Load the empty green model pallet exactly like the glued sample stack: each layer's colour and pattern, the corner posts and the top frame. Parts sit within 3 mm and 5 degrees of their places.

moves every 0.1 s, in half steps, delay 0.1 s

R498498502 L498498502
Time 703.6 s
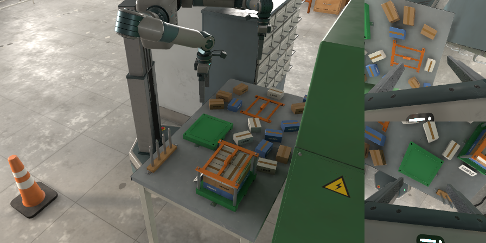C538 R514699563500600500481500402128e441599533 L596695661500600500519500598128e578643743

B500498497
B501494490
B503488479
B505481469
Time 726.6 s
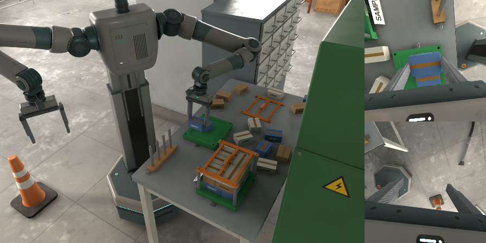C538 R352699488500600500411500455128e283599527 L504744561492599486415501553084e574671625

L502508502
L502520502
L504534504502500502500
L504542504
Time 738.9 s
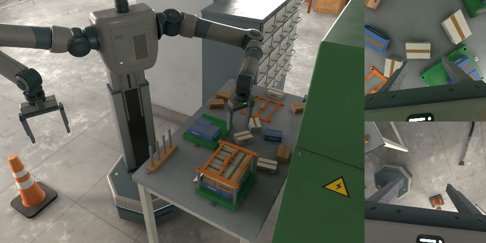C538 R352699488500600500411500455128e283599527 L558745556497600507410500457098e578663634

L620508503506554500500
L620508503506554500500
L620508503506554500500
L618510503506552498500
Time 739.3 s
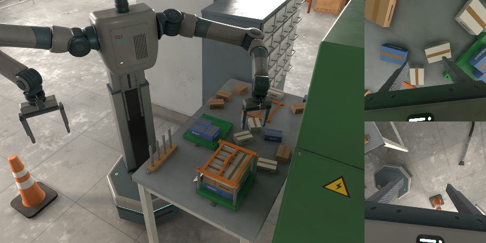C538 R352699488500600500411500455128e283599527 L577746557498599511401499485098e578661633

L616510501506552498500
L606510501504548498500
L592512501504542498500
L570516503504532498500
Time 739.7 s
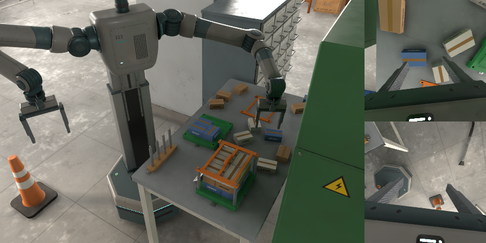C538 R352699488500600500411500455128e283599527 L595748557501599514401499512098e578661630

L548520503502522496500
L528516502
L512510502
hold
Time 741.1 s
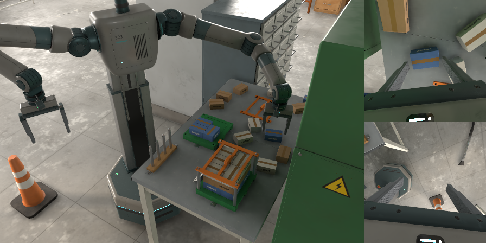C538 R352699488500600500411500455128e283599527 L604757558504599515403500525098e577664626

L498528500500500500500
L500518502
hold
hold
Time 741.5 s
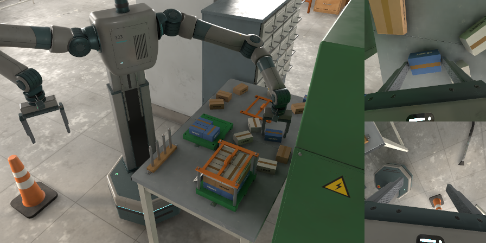C538 R352699488500600500411500455128e283599527 L604762558504599515403500525098e576666624

hold
L500498502500500500473
hold
hold
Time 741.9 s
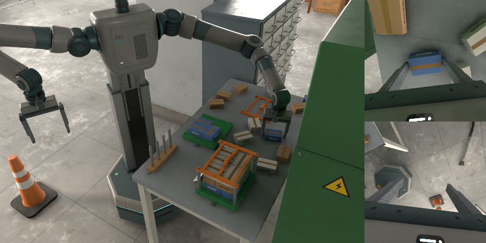C538 R352699488500600500411500455128e283599527 L604763558504599515403500525085e576667623

hold
hold
L498498502
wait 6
L498486502
L496472502
L486446506
L472424512500502500500
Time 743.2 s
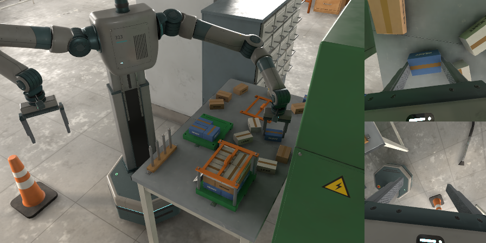C538 R352699488500600500411500455128e283599527 L603762558504599515403500525084e576666624

L446408523500506500500
L420406533500510500500
L394420543500512502500
L377434549500512502500
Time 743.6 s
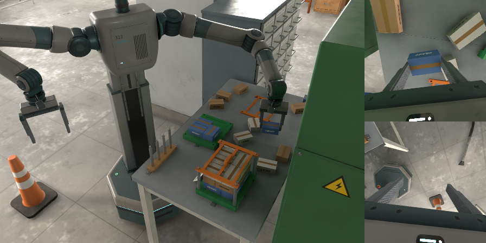C538 R352699488500600500411500455128e283599527 L597750560505599515404501528084e578660631

L367452552500514502500
L363464554502514502500
L361474556502514502500
L359480556502514502500
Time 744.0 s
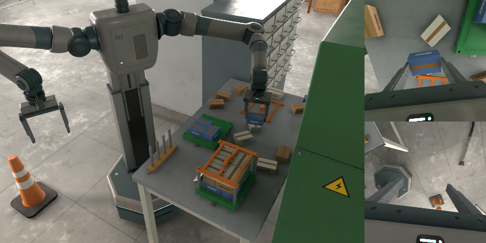C538 R352699488500600500411500455128e283599527 L577741567506599514406501535084e579656641

L359484558502514502500
L357488556500516502500
L357490556500516502500
L357492556500516502500e498514484
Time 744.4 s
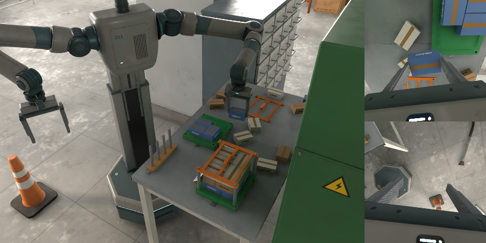C538 R352699488500600500411500455128e283599527 L555738576508599514409501542084e579656645

L361498554502514502500
L369506553502514502500
L389518545502512502500
L412526537
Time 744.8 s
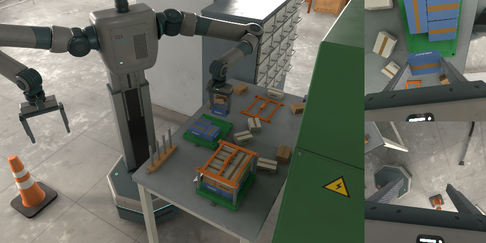C538 R352699488500600500411500455128e283599527 L533738583509599513413501549084e578659642

L442528525500506502500
L466526516
L484518508
hold
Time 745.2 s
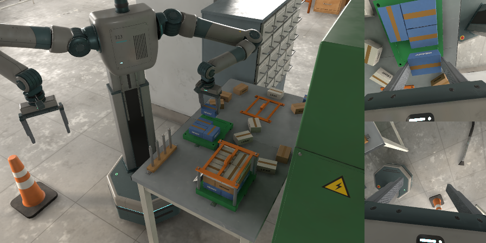C538 R352699488500600500411500455128e283599527 L522742588509599513415500553084e577665637

hold
hold
hold
L500508502500500498500
L502520502
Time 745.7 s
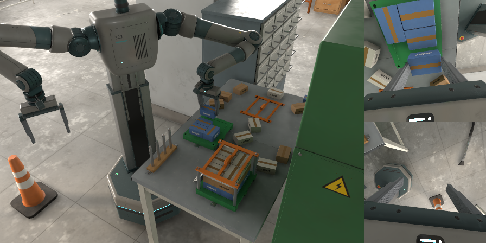C538 R352699488500600500411500455128e283599527 L521744588508599513415500553084e577666637

L500534500502500498500
L500542500
L498544498
L498540498
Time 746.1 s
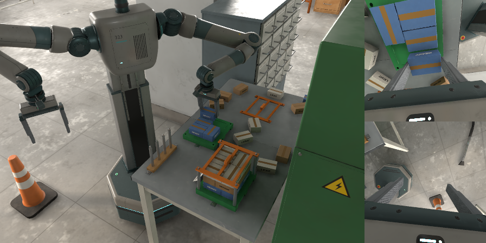C538 R352699488500600500411500455128e283599527 L521749588509599514415500553084e576670636

L496534498
L498526498
L498516500
L500510502
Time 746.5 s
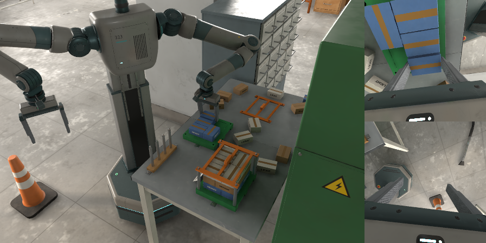C538 R352699488500600500411500455128e283599527 L521754587509599514415500553084e575672635

hold
hold
hold
L500500502500500500511
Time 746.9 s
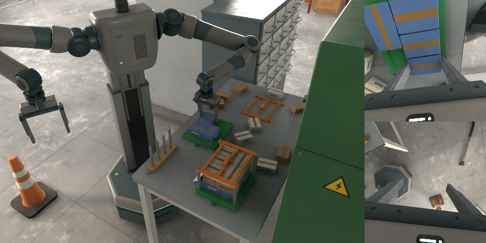C538 R352699488500600500411500455128e283599527 L521756587509599514415500553084e575673636

hold
hold
L500500502
L500494502
L500482502
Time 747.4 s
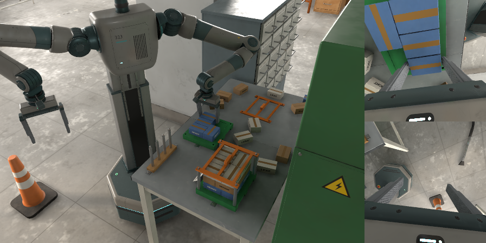C538 R352699488500600500411500455128e283599527 L521756587509599514415500553095e575673636

L502462502
L506442504498498500500e510466502
L522432508496492500500
L550436517494484502500
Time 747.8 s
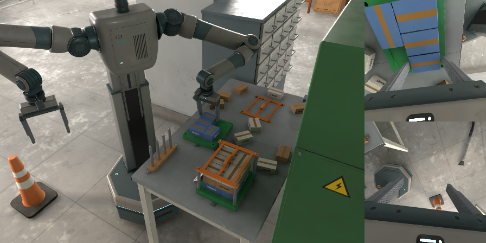C538 R352699488500600500411500455128e283599527 L521750587509599513415500553095e576668637

L584452527492474504500
L612470537490464506500
L630484541486458506500
L640494544484456506500
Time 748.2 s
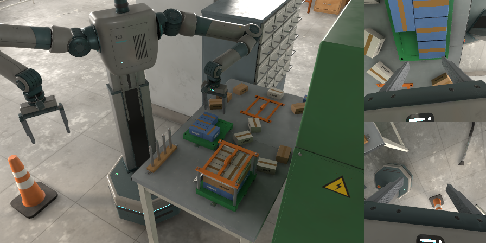C538 R352699488500600500411500455128e283599527 L531743590506599511410501543095e578659650

L644500542484456506500
L646504542482456504500
L648504542482454502494
L648506544482454500500
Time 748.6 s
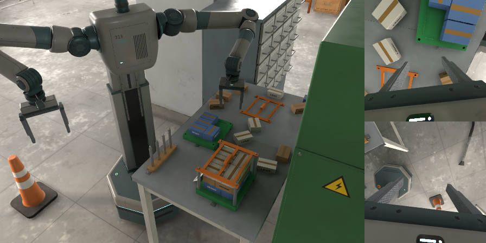C538 R352699489500600500411500455128e283599527 L553743597500600504402500520095e575646671

L650504544482454500490
L648504544482456498500
L650504542482454498494
L650504542484454496500
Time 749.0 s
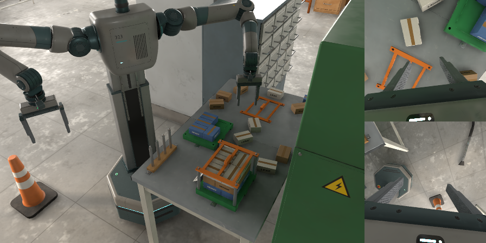C538 R352699488500600500411500455128e283599527 L577744604500600494400500495084e571637683

L650504542484454496496
L650504544484456494500
L650504544484456492500
L650504544484456492500
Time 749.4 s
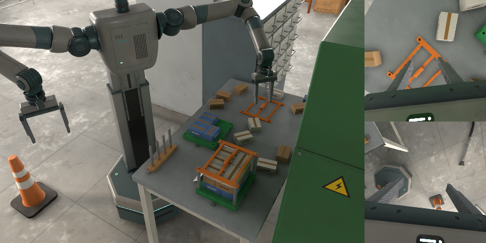C538 R352699488500600500411500455128e283599527 L600745611504599486405499470074e569634687

L650504544484454490496
L652504544486454490500
L651504546486454488500
L651504546486454488500
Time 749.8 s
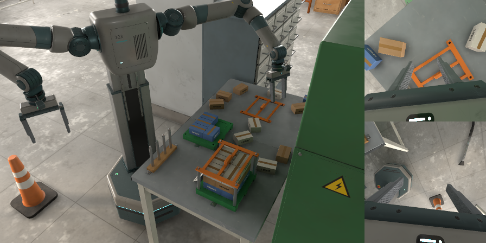C538 R352699488500600500411500455128e283599527 L624746618512597479415499448070e569634686

L651504546488454488500
L651504546488454488500
L649502546490454486500
L643504546490456486500
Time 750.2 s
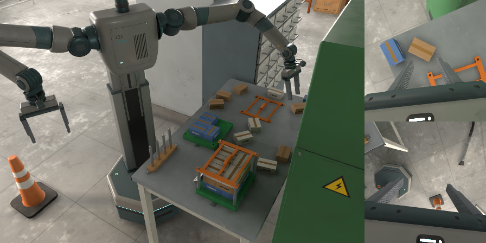C538 R352699489500600500411500455128e283599527 L648747625522595477430499428070e572640681

L630506541492460486500e519550432
L612510535494466488500e519554424
L586512525496474490500
L558514517498482492500
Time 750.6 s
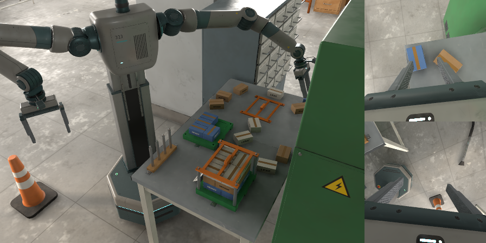C538 R352699488500600500411500455128e283599527 L669749633533592479448499415070e575648671

L530514508
L512510504
hold
hold
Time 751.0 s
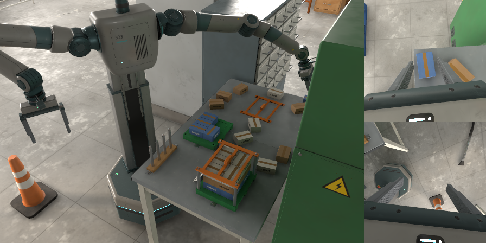C538 R352699488500600500411500455128e283599527 L677751635537591481455500411070e576653664

hold
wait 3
L498496498
hold
hold
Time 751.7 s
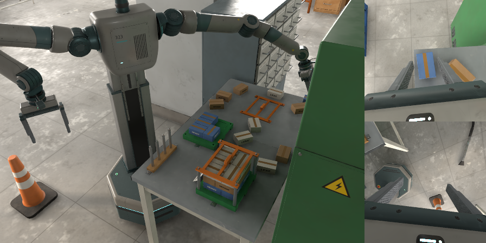C538 R352699489500600500411500455128e283599527 L677751635538591481455500411070e576654664

hold
hold
L496510504
L494522506
L492538506
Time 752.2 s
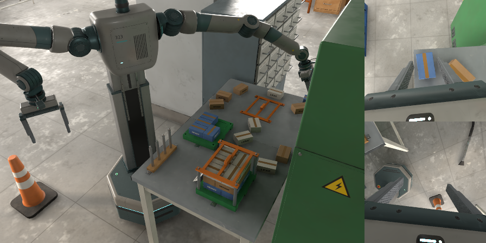C538 R352699489500600500411500455128e283599527 L677753635538591481455500411070e576655663

L494546504
L496548502
L498542502
L498530502500498498500
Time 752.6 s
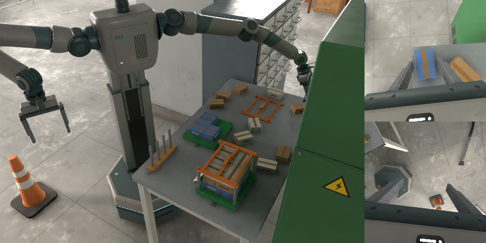C538 R352699488500600500411500455128e283599527 L677759635538591481455500411070e576659661

L498518502
hold
L498502502500500500500
hold
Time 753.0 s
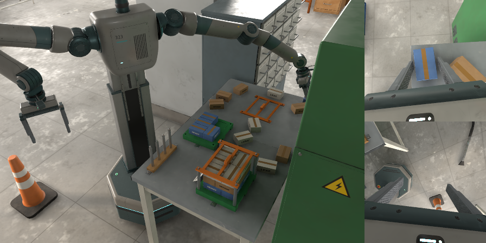C538 R352699489500600500411500455128e283599527 L677763635538590481455500410070e576663658

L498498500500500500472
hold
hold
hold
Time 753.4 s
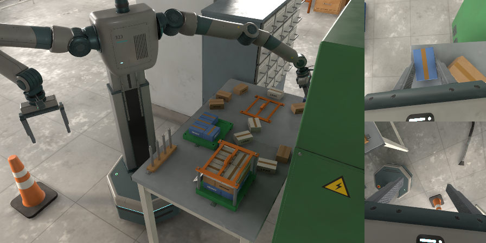C538 R352699489500600500411500455128e283599527 L677763635538590481455500410055e576663658

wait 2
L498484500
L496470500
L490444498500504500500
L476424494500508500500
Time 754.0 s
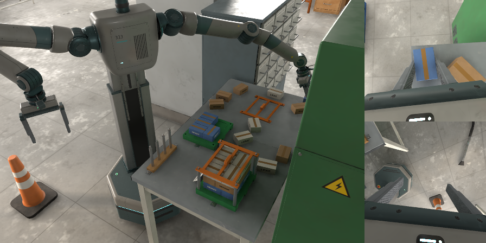C538 R352699488500600500411500455128e283599527 L676760635538590481455500411055e576660661

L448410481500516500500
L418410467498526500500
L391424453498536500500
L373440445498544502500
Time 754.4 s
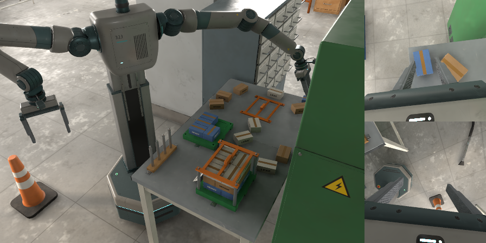C538 R352699489500600500411500455128e283599527 L669748632537590478448501415057e575648671

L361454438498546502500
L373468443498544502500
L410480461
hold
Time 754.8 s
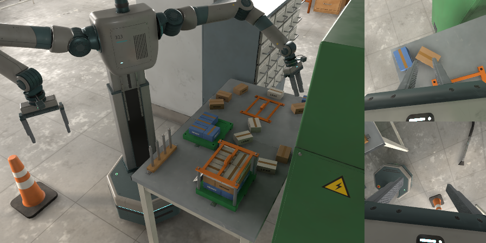C538 R352699489500600500411500455128e283599527 L650741622531590470429501429042e570637685

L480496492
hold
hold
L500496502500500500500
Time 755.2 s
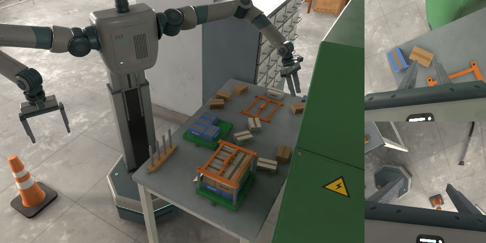C538 R352699488500600500411500455128e283599527 L646741621529590468426500432042e569635687

L508492506500496500500
L520488510500492500507
L548498523500482500500
L576510535500472500515
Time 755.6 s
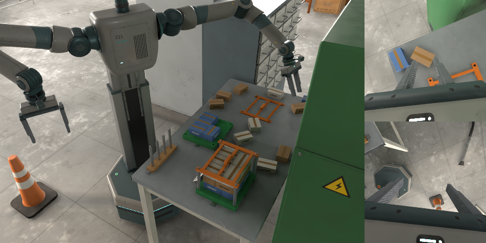C538 R352699488500600500411500455128e283599527 L648740621530590469428500431049e569635687

L601528547500464500500
L615538551500458500500
L609542549500460500500
L592540543502466498500
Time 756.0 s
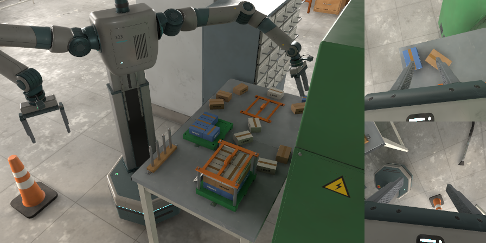C538 R352699488500600500411500455128e283599527 L663744628534591475442499418063e572641680

L564534531502476498500
L538528520502484498500
L518518512
L506508506
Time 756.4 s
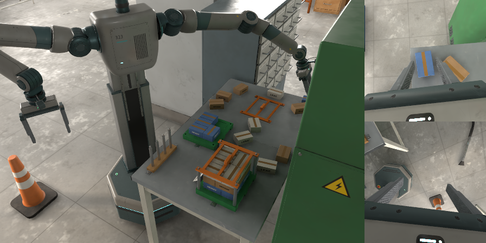C538 R352699488500600500411500455128e283599527 L674751633537591480454499411063e575651668

hold
hold
hold
L498510500
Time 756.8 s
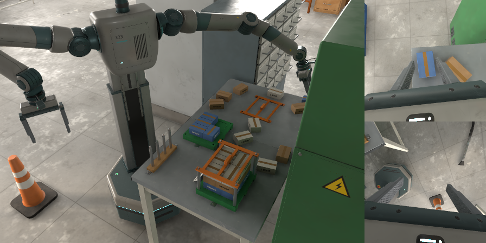C538 R352699489500600500411500455128e283599527 L674751634538591481455500411063e575652668

L498522500
L498540500
L498548502
L500548502500500498500
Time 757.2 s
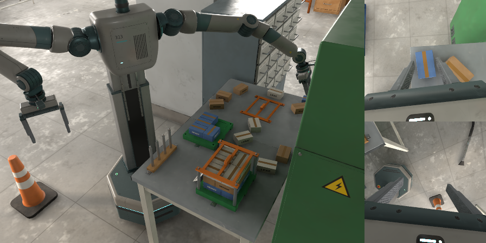C538 R352699488500600500411500455128e283599527 L674755634538591481455500411063e576654666

L498542502
L498528502
L498518500
hold
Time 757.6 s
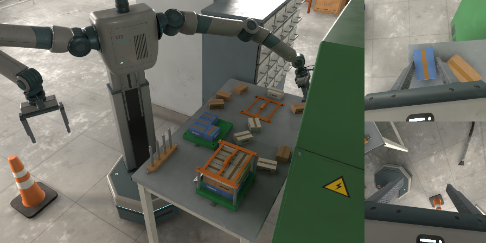C538 R352699488500600500411500455128e283599527 L674762634538590481454500411063e575660663

hold
hold
L498498502500500500479
hold
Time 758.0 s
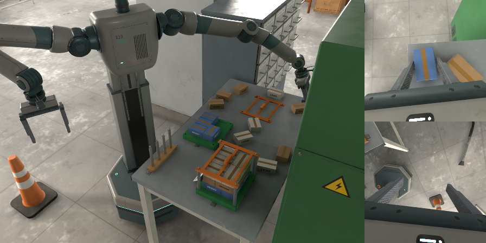C538 R352699488500600500411500455128e283599527 L674763634538590481455500411061e575661662

hold
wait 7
L498486502
L496472502
L490446500500502500500
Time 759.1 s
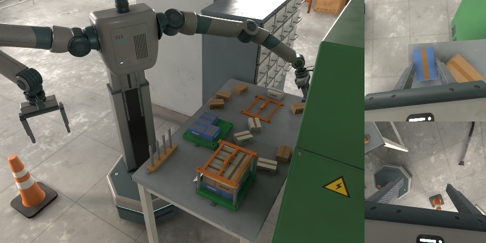C538 R352699488500600500411500455128e283599527 L674763634538590481454500411055e575661662

L478424494500506500500
L452410481500516500500
L422410467500526500500
L395422455498536500500
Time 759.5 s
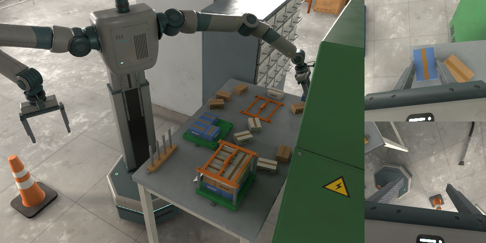C538 R352699489500600500411500455128e283599527 L671752632538590480451501413055e574648673

L375436445498542500500
L365452440498546502500
L359464436498548502500
L357474436500550502500
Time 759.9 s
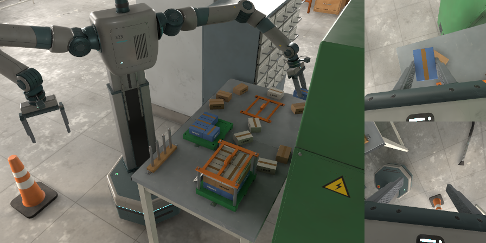C538 R352699489500600500411500455128e283599527 L655743625534590473435501424055e571638683

L355480436500550502500e480468542
L353484436500550502500
L353488436498550502500
L353492438498550502500
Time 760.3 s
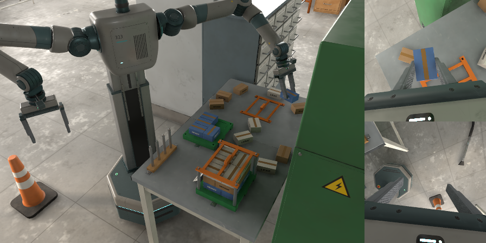C538 R352699488500600500411500455128e283599527 L633740614525590466418501443055e567632690

L353494438500550502500
L353496438500550502500
L353496438500550502500
L353498440500550502500
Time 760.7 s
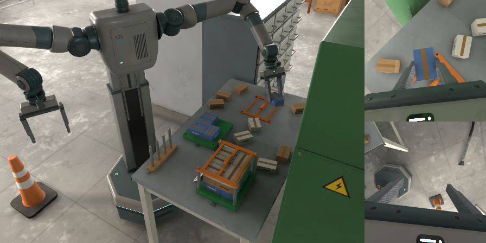C538 R352699488500600500411500455128e283599527 L608739603514591460405501470055e566630692

L353498440500550502500
L355500440500550502500
L355500440498550502500
L355500442498550502500
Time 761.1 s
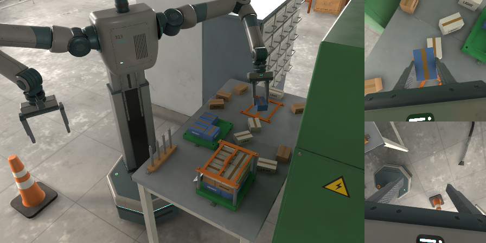C538 R352699488500600500411500455128e283599527 L588739594503591458400501494055e567631690

L355498444500550500500
L355498444500550500500
L357498444500548500500
L361498446500546502500
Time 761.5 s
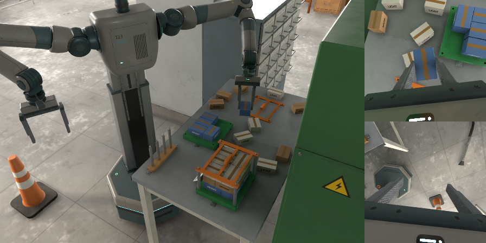C538 R352699488500600500411500455128e283599527 L566740585492591459402501521055e570635686

L369500448498544502500
L386502457498540502500
L406508467498532500500
L434512477500522500500
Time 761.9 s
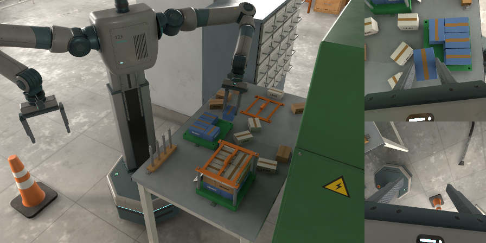C538 R352699488500600500411500455128e283599527 L545740576482591462410500544055e573643677

L458516488500514500500e510520466
Le504514478
hold
hold
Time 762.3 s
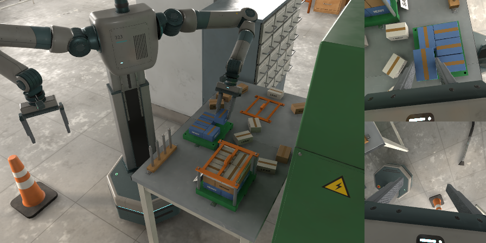C538 R352699488500600500411500455128e283599527 L537743572478591464415500553055e575648671

L498498502
hold
hold
L502508498
L504520496
